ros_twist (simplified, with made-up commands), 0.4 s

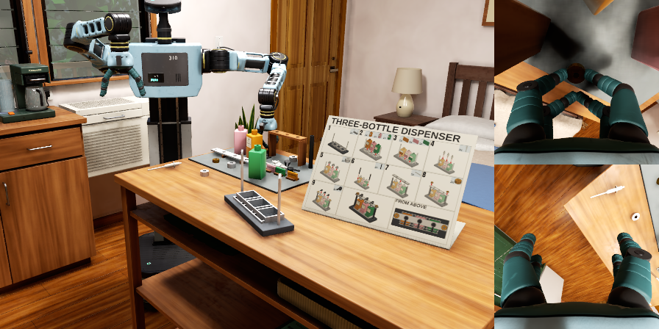R 555 -126 308, 0 0 -100, 0 100 0, 112, tips 19 -66 131, 19 66 131, -19 66 131, -19 -66 131. L 305 417 22, 0 0 -100, -43 -90 0, 19, tips 19 16 129, 19 -18 130, -19 -5 126, -19 5 126. Base. Camera 2141 81 548, -94 13 -31, 13 99 1

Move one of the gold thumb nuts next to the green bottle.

right_twist: {linear: {x: 0.000, y: 0.000, z: 0.000}, angular: {x: 0.00, y: 0.00, z: 0.00}}
right_gripper: {position: 0.112}
right_thumb: {thumb_x: 0.000, thumb_y: 0.000, thumb_z: 0.000}
right_index: {index_x: 0.000, index_y: 0.000, index_z: 0.000}
right_middle: {middle_x: 0.000, middle_y: 0.000, middle_z: 0.000}
right_ring: {ring_x: 0.000, ring_y: 0.000, ring_z: 0.000}
left_twist: {linear: {x: 0.001, y: 0.000, z: 0.048}, angular: {x: 0.00, y: 0.00, z: 0.00}}
left_gripper: {position: 0.004}
left_thumb: {thumb_x: 0.000, thumb_y: 0.003, thumb_z: 0.003}
left_index: {index_x: 0.000, index_y: -0.003, index_z: 0.006}
left_middle: {middle_x: 0.000, middle_y: -0.005, middle_z: 0.006}
left_ring: {ring_x: 0.000, ring_y: 0.003, ring_z: 0.005}
cmd_vel: {linear: {x: 0.000, y: 0.000}, angular: {z: 0.000}}
